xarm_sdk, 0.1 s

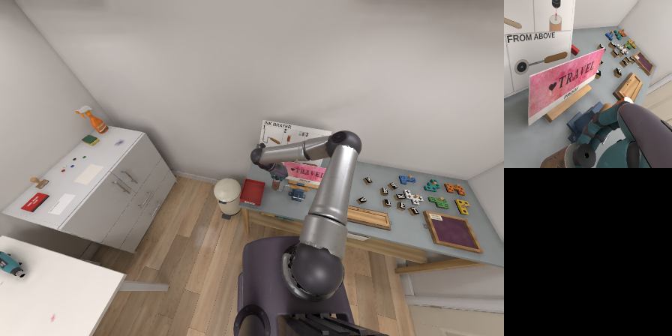R 529 -1 158, 0 0 -100, 3 -100 0, 23, tips 14 27 124, 24 64 125, 6 65 125, -10 42 56, -22 41 51. Camera 16 152 962, 58 -1 -81, -2 -100 0
arm.set_servo_cartesian([529.3, -1.2, 158.0, -180.0, -0.3, 1.9])
arm.set_gripper_position(201)
arm.move_thumb(14.2, 27.3, 124.1)
arm.move_index(23.7, 64.4, 124.7)
arm.move_middle(6.5, 65.5, 125.0)
arm.move_ring(-10.0, 42.3, 56.1)
arm.move_little(-21.7, 41.4, 50.7)

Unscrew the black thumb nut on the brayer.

arm.set_servo_cartesian([528.5, -0.8, 159.4, -180.4, 0.0, 34.7])
arm.set_gripper_position(70)
arm.move_thumb(14.9, 42.0, 120.1)
arm.move_index(22.5, 56.7, 122.4)
arm.move_middle(6.1, 58.2, 122.5)
arm.move_ring(-10.1, 42.9, 56.0)
arm.move_little(-21.0, 40.7, 51.3)
